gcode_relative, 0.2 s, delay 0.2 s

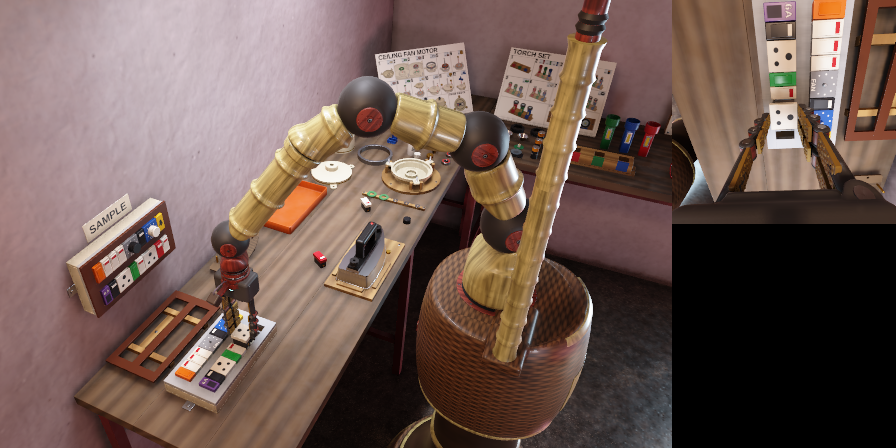R 569 279 90, 1 0 -100, 100 1 1, 43. Base. Camera -47 1026 1122, 35 -72 -61, -90 -44 0

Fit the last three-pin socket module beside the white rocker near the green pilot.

G91 G1 X-0.1 Y-0.3 Z-9.2 A0.0 B0.0 C0.0 S32.9
